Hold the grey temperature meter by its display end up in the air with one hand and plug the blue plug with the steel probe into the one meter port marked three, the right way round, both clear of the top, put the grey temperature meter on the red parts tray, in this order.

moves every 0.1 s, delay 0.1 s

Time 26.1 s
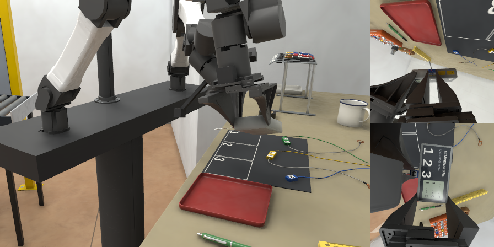C519 R540553398522597487582474449066 L540562414559554440551533579015

hold
R496500503 L502498499
R499499501500499500500 L499501500500499500500
R502496498500500498500 L495505500502501500500
R506494496499500496500 L492508501503502501500
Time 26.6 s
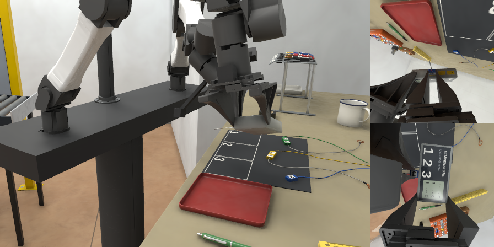C519 R540553398522597487582475449066 L539562413558554439551533579015

R509492495498500495500 L490511502504502501500
R509492495
L492511503504502502500
R511493496499501494500
hold
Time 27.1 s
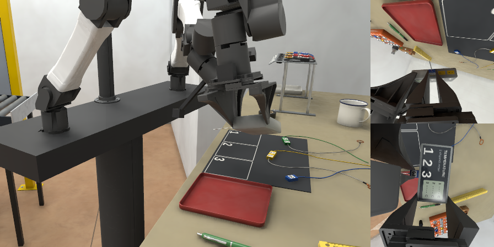C519 R539553397522597486582474449066 L538562413558554439552533579015

R511494497
hold
R510494497 L495511504
R505497501501500497500 L499506503502500501500
R500499505502499500500 L504501502500499500510
R499499505 L504500501500499500508
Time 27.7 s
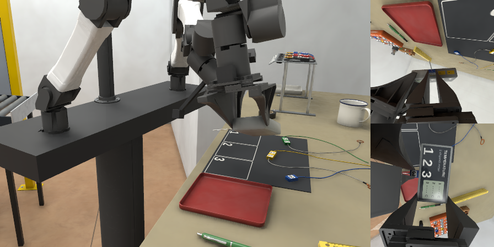C519 R539553397521597486583475450066 L538562413559553439552533579015

R499499504502499500500
R501498503
L500500502
L498497504
L496493507
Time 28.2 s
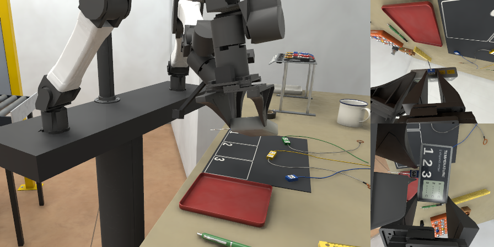C519 R538554398520597487583476450066 L538562413559554439552533579023

L492485512
R503497503 L488480518500499500540
R502498504501495499500 L484476527500499500540
R501499505499491501500 L484476537501499500539
R501502507497483503500 L492475548
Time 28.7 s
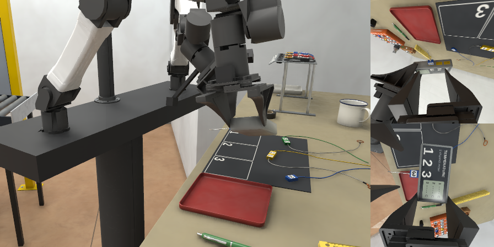C519 R538554398519597487585477453066 L533554421559553439551533579070

R500505507496476505500 L502477555
R498507508495471506500 L507480560
R496507508495470507500 L509485562
R495507507494470507500 L509491562
R495507506495470507500 L507496559
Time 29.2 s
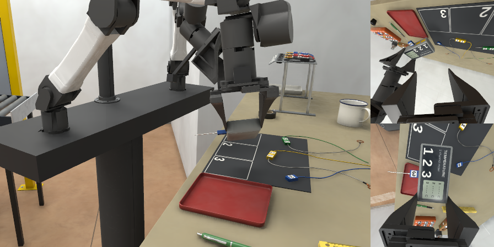C519 R537557401515598486598484492066 L535545447559554440551533580075

R494507505495469507500 L504499547
R493506504495469508500 L502501533
R492506503495470508500 L501502518
R492506502496470509500
R491506501496469509500
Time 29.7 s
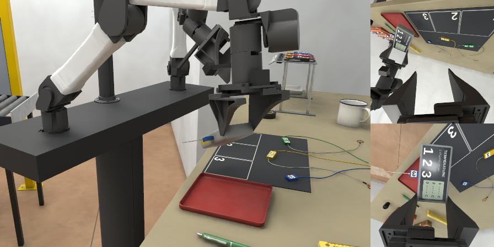C519 R534560403510598484591497540066 L536545464560554440551533580075

R491505500496469509500
R490504499497469510500
R490504499497469510500
R490504498497469510500
R490504498497469510500
